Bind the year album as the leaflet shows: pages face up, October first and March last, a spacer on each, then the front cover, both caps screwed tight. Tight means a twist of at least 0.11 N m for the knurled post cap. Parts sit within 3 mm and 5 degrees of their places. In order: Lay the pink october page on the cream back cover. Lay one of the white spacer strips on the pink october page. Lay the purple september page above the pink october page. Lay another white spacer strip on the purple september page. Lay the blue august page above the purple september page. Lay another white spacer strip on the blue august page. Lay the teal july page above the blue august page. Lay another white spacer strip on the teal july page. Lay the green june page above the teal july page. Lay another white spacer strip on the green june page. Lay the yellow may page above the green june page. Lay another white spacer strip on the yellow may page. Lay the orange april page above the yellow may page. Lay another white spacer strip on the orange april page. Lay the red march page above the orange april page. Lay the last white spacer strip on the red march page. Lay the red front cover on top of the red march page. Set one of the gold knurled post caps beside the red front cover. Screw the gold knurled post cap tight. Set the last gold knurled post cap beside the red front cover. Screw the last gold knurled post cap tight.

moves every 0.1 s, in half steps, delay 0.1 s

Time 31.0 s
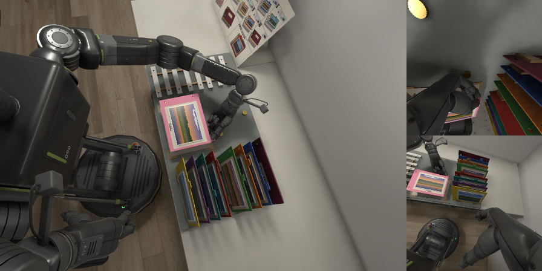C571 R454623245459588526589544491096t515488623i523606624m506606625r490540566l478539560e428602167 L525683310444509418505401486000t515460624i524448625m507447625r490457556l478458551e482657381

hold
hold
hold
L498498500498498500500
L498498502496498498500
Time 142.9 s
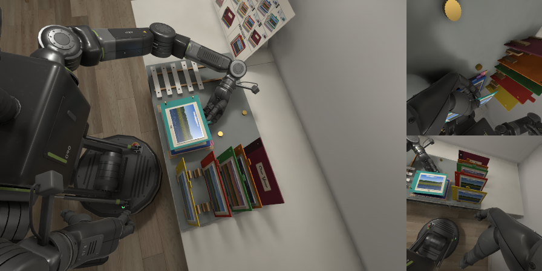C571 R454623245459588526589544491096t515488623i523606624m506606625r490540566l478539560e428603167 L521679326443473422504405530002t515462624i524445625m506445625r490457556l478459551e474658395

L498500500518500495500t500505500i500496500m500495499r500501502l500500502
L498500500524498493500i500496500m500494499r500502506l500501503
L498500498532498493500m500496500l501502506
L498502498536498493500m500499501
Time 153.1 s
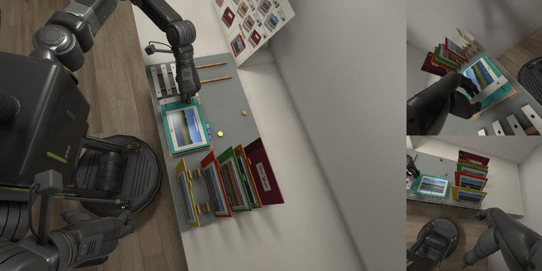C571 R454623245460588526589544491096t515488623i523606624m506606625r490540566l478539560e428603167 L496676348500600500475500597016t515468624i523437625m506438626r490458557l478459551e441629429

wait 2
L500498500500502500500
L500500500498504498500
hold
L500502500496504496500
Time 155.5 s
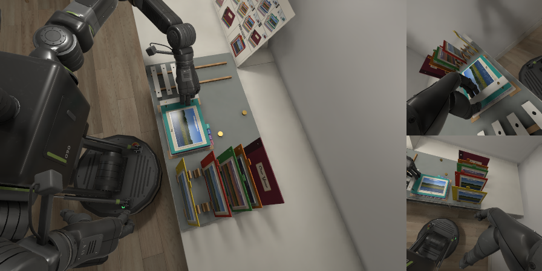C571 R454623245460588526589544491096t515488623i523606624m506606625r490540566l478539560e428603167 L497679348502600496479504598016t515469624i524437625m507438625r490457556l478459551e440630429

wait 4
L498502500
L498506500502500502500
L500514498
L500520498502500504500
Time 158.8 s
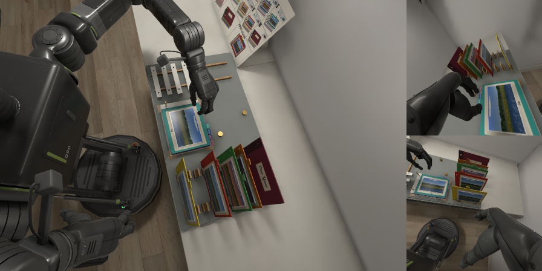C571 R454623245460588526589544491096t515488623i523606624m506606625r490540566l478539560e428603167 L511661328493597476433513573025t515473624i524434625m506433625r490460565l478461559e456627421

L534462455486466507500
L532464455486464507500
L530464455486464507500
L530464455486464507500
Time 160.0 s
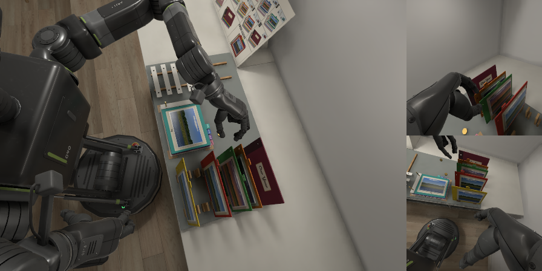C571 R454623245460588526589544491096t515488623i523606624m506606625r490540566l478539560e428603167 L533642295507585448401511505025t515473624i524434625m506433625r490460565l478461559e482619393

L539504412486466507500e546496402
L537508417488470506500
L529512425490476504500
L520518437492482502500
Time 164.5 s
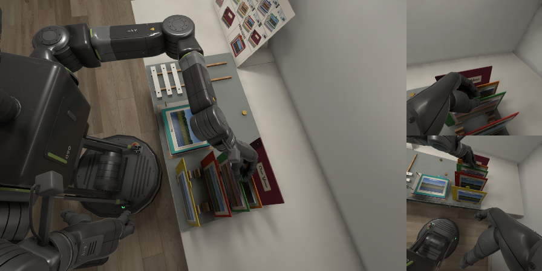C571 R454623245459588526589544491096t515488623i523606624m506606625r490540566l478539560e428603167 L541655270505579439404487475000t515460625i524444625m506445626r490460566l478461559e492626369

Lt501486494i498509498m499507496r500500497l501500497
Lt502482492i498510496m499509495
L498496502r500500497l501500497
L500488504t502483493m500508496r500500497
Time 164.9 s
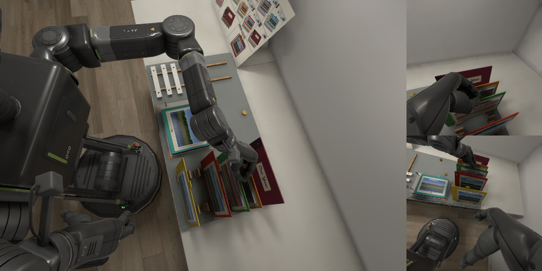C571 R454623245459588526589544491096t515488623i523606624m506606625r490540566l478539560e428603167 L541655270505579439404487475000t515458624i524447625m506446624r490460563l479461556e492626369

L500478504r500500497l500500498
L502458508i497509497r500500497l500500498e498474502
L502448512e496466506
L501432526r500499497l500499498
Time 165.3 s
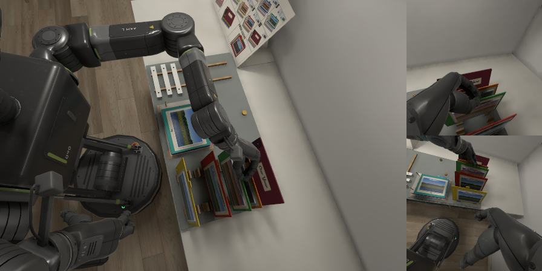C571 R454623245460588526589544491096t515488623i523606624m506606625r490540566l478539560e428602167 L542648271505579439404487475000t515458624i524447625m506446624r490460559l479461554e491621369

L498428544
L493424566
L487428579r499499499l500499499
L485428589
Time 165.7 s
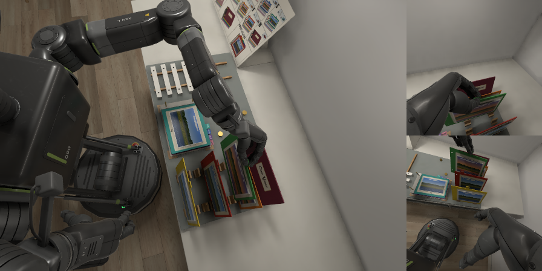C571 R454623245459588526589544491096t515488623i523606624m506606625r490540566l478539560e428603167 L541634283505579439404487475000t515458624i524447625m506446625r490459557l479459552e488616378

L483428591e469474567
L483430593m499507497r500499499l500499499e465474567
L483432591500500502500e464478561
L487442583498502508500e470482547
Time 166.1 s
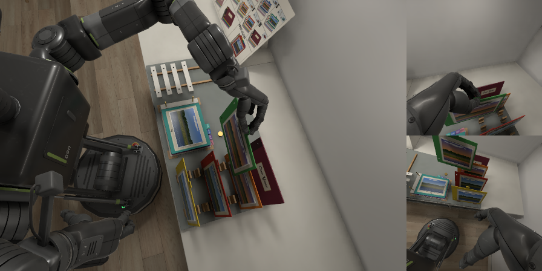C571 R454623245459588526589544491096t515488623i523606624m506606625r490540566l478539560e428603167 L538620301505579439404487475000t515458624i524447625m506446625r490458556l478458551e482611391

L493452570497502514500
L500466554495500522500
L504476542493500528500
L507488530491500534500
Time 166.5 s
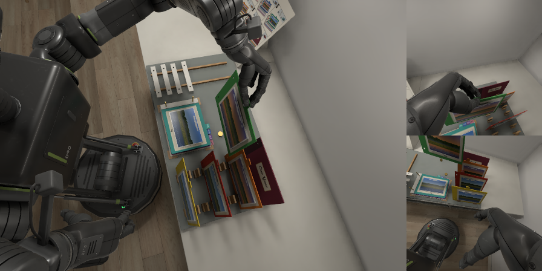C571 R454623245459588526589544491096t515488623i523606624m506606625r490540566l478539560e428603167 L537612313494577436407472476000t515458624i524447625m506446625r490458556l478458551e479609395

L509496526491500538500
L507506522491500538500
L505514522491500538500i498510496r500499500
L501524522491500538500
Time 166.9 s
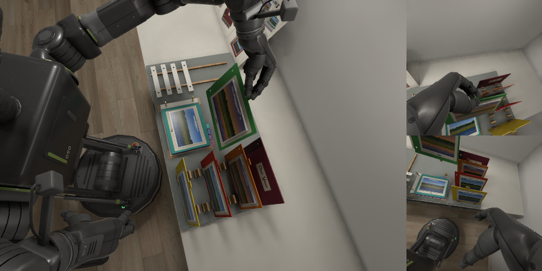C571 R454623245459588526589544491096t515488623i523606624m506606625r490540566l478539560e428603167 L538613318474568431418447478000t515458624i524447625m506446625r490458556l478458551e481609392

L499532524489500538500
L497540522489500538500
L497544520491500538500
L493550518491500538500
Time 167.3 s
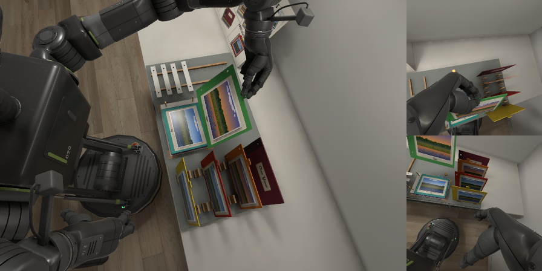C571 R454623245460588526589544491096t515488623i523606624m506606625r490540566l478539560e428603167 L538621322457554427436425483000t515459624i524448625m506446625r490457556l478458551e483614390

L489554518491500538500
L483562521489500538500e502536506
L481566519489500538500
L479570517491500538500
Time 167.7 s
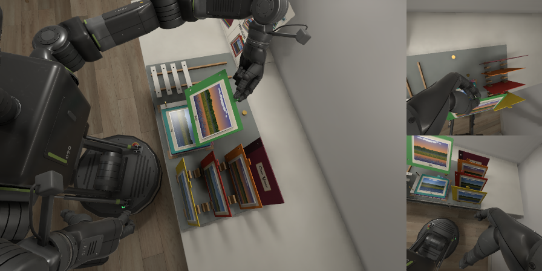C571 R454623245460588526589544491096t515488623i523606624m506606625r490540566l478539560e428603167 L535633325445535424459410489000t515459624i524448625m506446625r490457556l478458551e483621391

L475576515491500538500
L472582513491500538500
L466588513491502538500
L462594513489502538500
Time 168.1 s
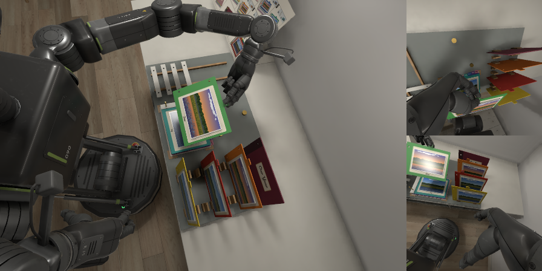C571 R454623245459588526589544491096t515488623i523606624m506606625r490540566l478539560e428603167 L529649328438514423485401494000t515459624i524448625m506446625r490457556l478458551e483633393

L458594512489500536500e484560513
L460590510491500534500e484552511
L466576509493500528500
L476554507497500520500
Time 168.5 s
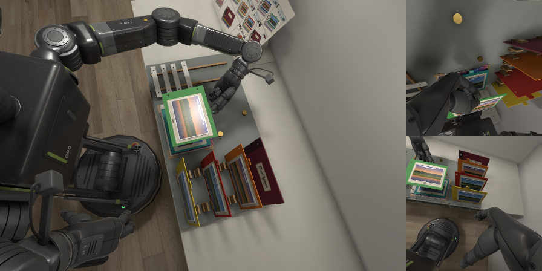C571 R454623245459588526589544491096t515488623i523606624m506606625r490540566l478539560e428603167 L521667330437493422509400501000t515459624i524448625m506446625r490457556l478458551e479644395

L482534505499500514500
L490516500
Lt504483493
hold
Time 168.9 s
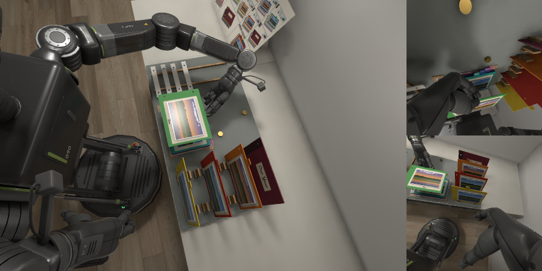C571 R454623245460588526589544491096t515488623i523606624m506606625r490540566l478539560e428603167 L519671330438489422516401502000t515459624i524448625m506446625r490457556l478458551e479647395

hold
L498498500498500500500
hold
L498504502502500500500
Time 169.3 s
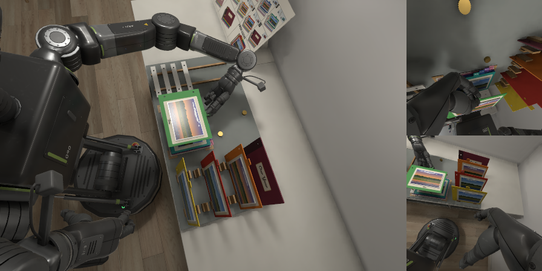C571 R454623245459588526589544491096t515488623i523606624m506606625r490540566l478539560e428603167 L519671330438488423515401502000t515459624i524448625m506446625r490457556l478458551e478648395

L500510502
L500518500506498500500
L498522498506498498500
L498520500
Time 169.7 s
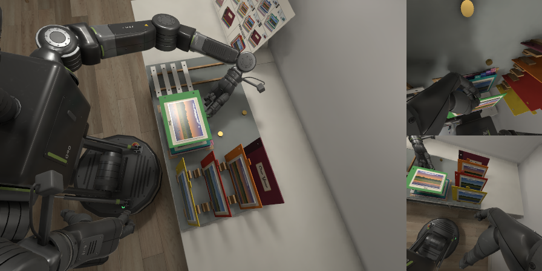C571 R454623245459588526589544491096t515488623i523606624m506606625r490540566l478539560e428603167 L520675330438492422515401499000t515459624i524448625m506446625r490457556l478458551e478648394

L498518502502500500500i497510495
L500512500502500500500
L498508500
L498502500
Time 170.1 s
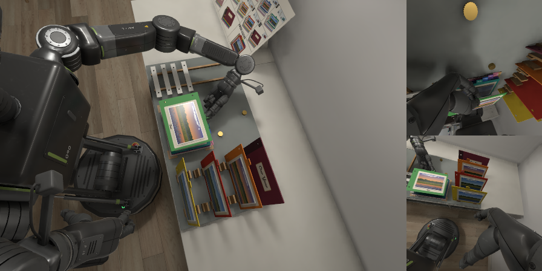C571 R454623245459588526589544491096t515488623i523606624m506606625r490540566l478539560e428603167 L520678330438493422514401498000t515459624i523449624m506446625r490457556l478458551e478649394

hold
hold
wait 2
L498498498
hold
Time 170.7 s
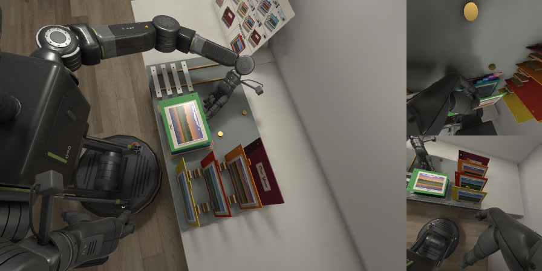C571 R454623245459588526589544491096t515488623i523606624m506606625r490540566l478539560e428603167 L520678330438493422514401498000t515459624i523449624m506446625r490457556l478458551e478649394

hold
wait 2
L498498500498500502500
hold
L500500500498502504500
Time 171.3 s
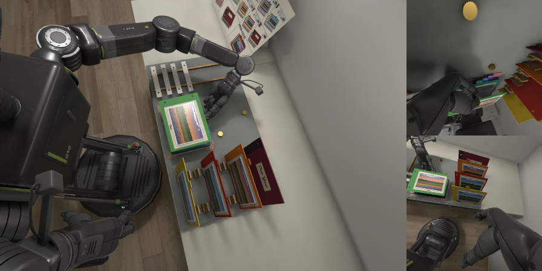C571 R454623245459588526589544491096t515488623i523606624m506606625r490540566l478539560e428603167 L520679330438492422515401498000t515459624i523449624m506446625r490457556l478458551e479650394

L500500500498502504500
L498502498498502504500
L498502500498502504500
hold
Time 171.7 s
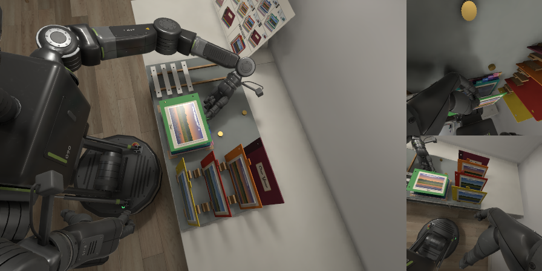C571 R454623245459588526589544491096t515488623i523606624m506606625r490540566l478539560e428603167 L520679330437489423518402499000t515459624i523449624m506446625r490457556l478458551e480650392

L498498500498500502500
L498498500
hold
hold
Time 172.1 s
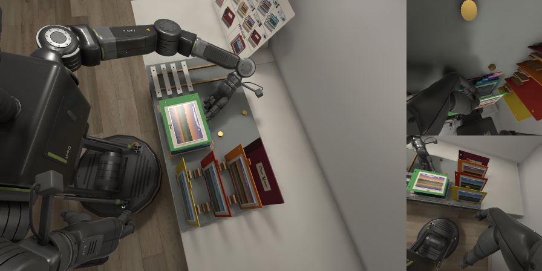C571 R454623245459588526589544491096t515488623i523606624m506606625r490540566l478539560e428603167 L520679330438488423519402500000t515459624i523449624m506446625r490457556l478458551e480650391

L498498500500502502500
hold
hold
L498498500
hold
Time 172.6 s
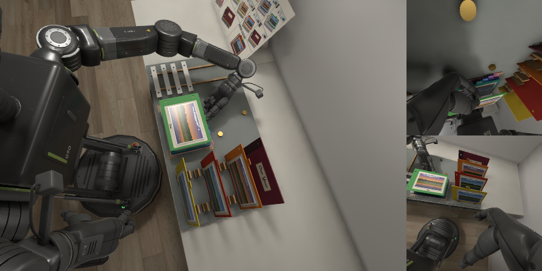C571 R454623245459588526589544491096t515488623i523606624m506606625r490540566l478539560e428603167 L520679330437487423520402500000t515459624i523449624m506446625r490457556l478458551e480650390

L498498500500502502500
hold
hold
hold
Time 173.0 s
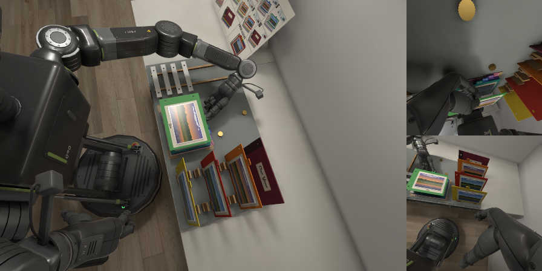C571 R454623245459588526589544491096t515488623i523606624m506606625r490540566l478539560e428603167 L520679330436487424521402500000t515459624i523449624m506446625r490457556l478458551e480650390

L498498502
L498500502
L498502502500498498500
L498502500
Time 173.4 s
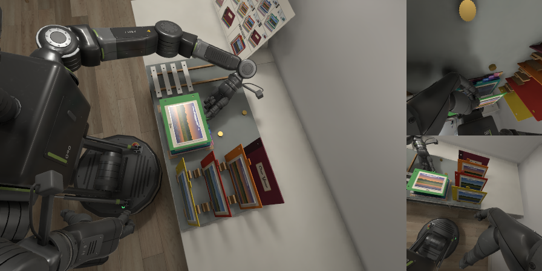C571 R454623245459588526589544491096t515488623i523606624m506606625r490540566l478539560e428603167 L520680330437487424520402500000t515459624i523449624m506446625r490457556l478458551e480651390

L498502500
L498504500
L498506500
L498508500
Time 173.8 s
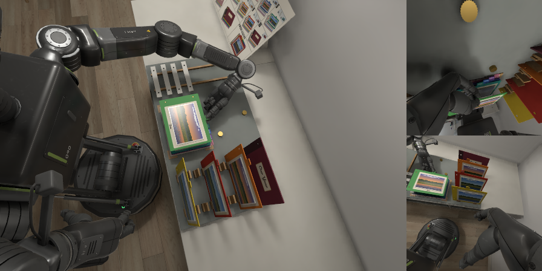C571 R454623245459588526589544491096t515488623i523606624m506606625r490540566l478539560e428603167 L520681330437488423520402500000t515459624i523449624m506446625r490457556l478458551e480651390

L498506500
hold
L498500502
hold
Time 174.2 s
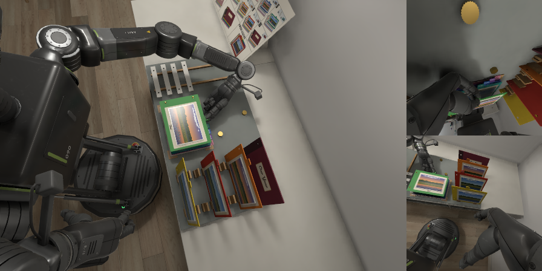C571 R454623245459588526589544491096t515488623i523606624m506606625r490540566l478539560e428603167 L520682330437488423520402500000t515459624i523449624m506446625r490457556l478458551e480652390

hold
hold
L498496500498500500500t505483493i498509496m500508495
L498496500496500498500
L498496500492500498500
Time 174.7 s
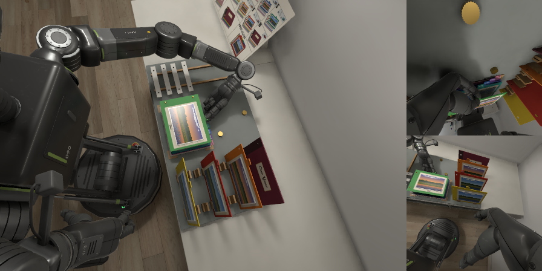C571 R454623245459588526589544491096t515488623i523606624m506606625r490540566l478539560e428603167 L520682330437487424519402501000t515459624i524449624m506446624r490457556l478458551e480652390

L498494500490500498500
L498492500488500496500
L500492500486500497500
L498492502484500497500
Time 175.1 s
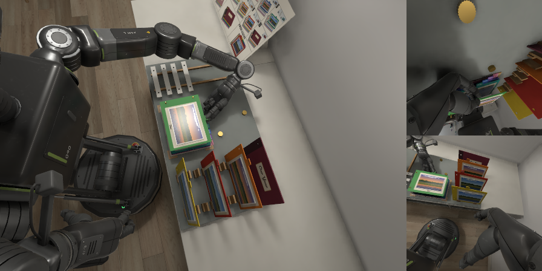C571 R454623245459588526589544491096t515488623i523606624m506606625r490540566l478539560e428603167 L520681330437482425517402509000t515460624i524449624m506446624r490457556l478458551e479653390

L498492502484500497500
L498492502486500497500
L498494502488500496500
L498496500490500498500
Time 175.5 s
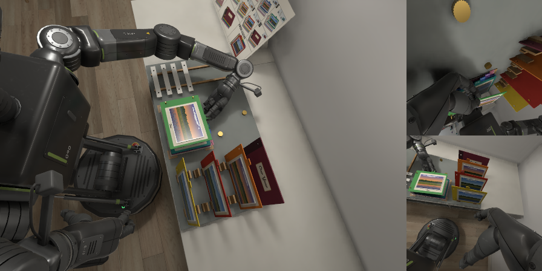C571 R454623245459588526589544491096t515488623i523606624m506606625r490540566l478539560e428603167 L520680331436476427515403519000t516460624i524449624m506446624r490457556l478458551e479655390

L498496500
L498496500496500500500
hold
hold
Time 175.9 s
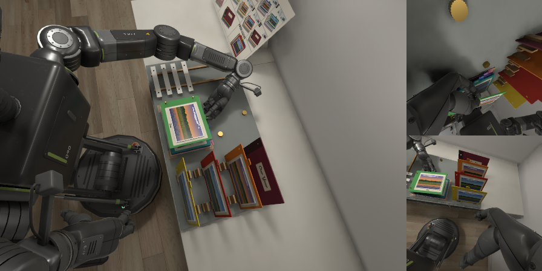C571 R454623245459588526589544491096t515488623i523606624m506606625r490540566l478539560e428603167 L520679331436474428515404522000t516460624i524449624m506446624r490457556l478458551e478655390

hold
L498500500t502491497i498505498m500504498
Lt501500500i500501500m500501500
Lt500501500i500499500m500499500
L498498500502500498500t500501500i500498500m500498500
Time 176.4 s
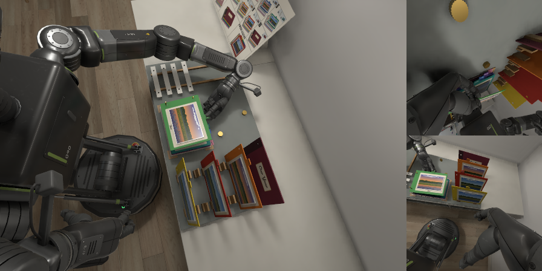C571 R454623245459588526589544491096t515488623i523606624m506606625r490540566l478539560e428603167 L520680331436474428515404522000t515462625i524448625m507445625r490457556l478458551e478656390

L498498500506500498500t500501500i500497500m500498500
L498498502510500498500t500502500i500497500m500497500
L498500500516500495500t500504500i500494500m500495500r500501502l500502503
L498500500524498493500r500502506l500501503
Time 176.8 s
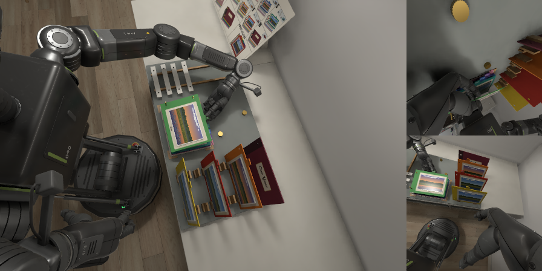C571 R454623245459588526589544491096t515488623i523606624m506606625r490540566l478539560e428603167 L520680331436480426513402515007t515464625i524443625m507441625r490457557l478459551e478654391

L498500498532498491500t500503500i500496501r500501505l501502506e501470516
L498502498538498491500l500500503
L498502498538498489500i499499500m499499501r500500502l500500503
L496502498538498487500r500500502l500500502
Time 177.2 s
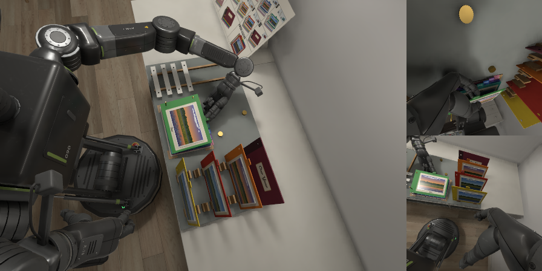C571 R454623245459588526589544491096t515488623i523606624m506606625r490540566l478539560e428603167 L520682330436503423506401492013t515467625i524439626m507438625r490459562l478460556e478648394

L496500498535498483500m500501500r500500502
L496498496535498479500r500500502
L496498496533500477500l501500501
L496496496531500477500
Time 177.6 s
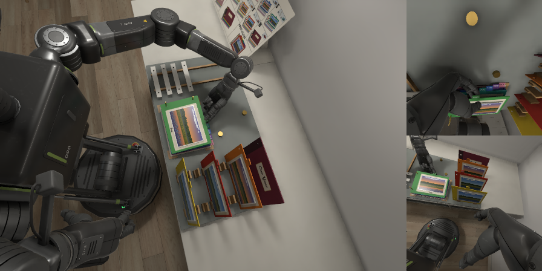C571 R454623245459588526589544491096t515488623i523606624m506606625r490540566l478539560e428603167 L519683330439530426493406467013t515467625i523439625m507439625r490459565l478460558e478643397

L496496496529500477500r500501501
L496496496525500477500l500501501
L500496498521500481500r500501501
L504498500517500485500e506480498
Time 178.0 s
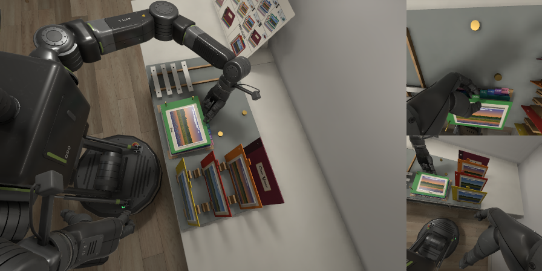C571 R454623245459588526589544491096t515488623i523606624m506606625r490540566l478539560e428603167 L519684329446552434479415451013t515467625i523439625m507439625r490460566l479461560e478639398

L506496500514500489500
L508498502510500492500
L508496502508500494500
L508496504508502494500
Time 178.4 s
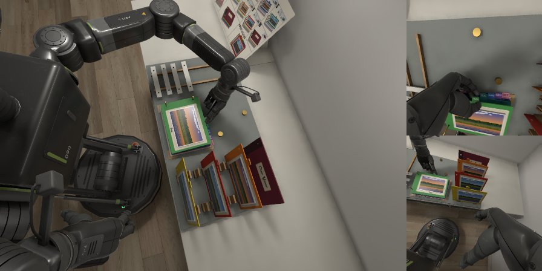C571 R454623245459588526589544491096t515488623i523606624m506606625r490540566l478539560e428603167 L521684330450561438474421444013t515467625i523439625m507439625r490460566l478461560e479636398

L508494504508504492500
L506494506508508490500
L502492510506514488500
L499490514503520484500
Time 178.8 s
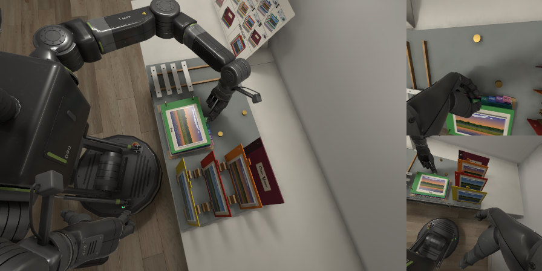C571 R454623245459588526589544491096t515488623i523606624m506606625r490540566l478539560e428603167 L523684331450567444465426442013t515467625i523439625m507439625r490460566l478461560e480635397

L495486516503528480500
L493484518503532478500
L493484518501534478500
L493484518501534478500
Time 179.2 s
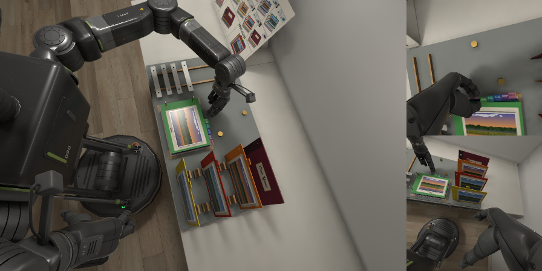C571 R454623245459588526589544491096t515488623i523606624m506606625r490540566l478539560e428603167 L522681335450575456443434451013t515467625i523439625m507439625r490460566l478461560e477633401

L493484518501534478500
L493484518503532478500
L491484518503532480500
L491484518501534478500
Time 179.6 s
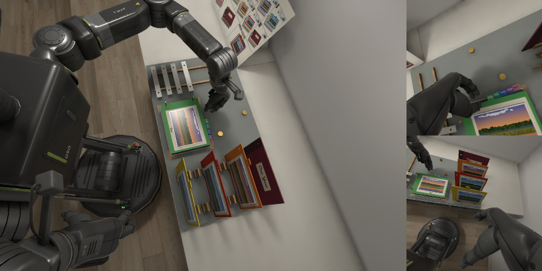C571 R454623245459588526589544491096t515488623i523606624m506606625r490540566l478539560e428603167 L521679339454583469424445465013t515467625i523439625m507439625r490460566l478461560e473632406

L489484518501534478500
L489484520503534478500e473488529
L491484520503534478500
L491484518501532480500
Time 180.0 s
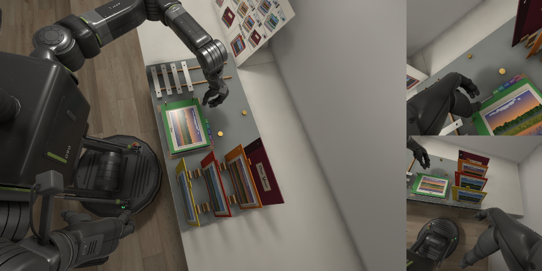C571 R454623245459588526589544491096t515488623i523606624m506606625r490540566l478539560e428603167 L520676343461590481410458485013t515467625i523439625m507439625r490460566l478461560e468630412

L491486518501532480500
L489486518501534478500
L489486520503534478500
L489486518503532478500
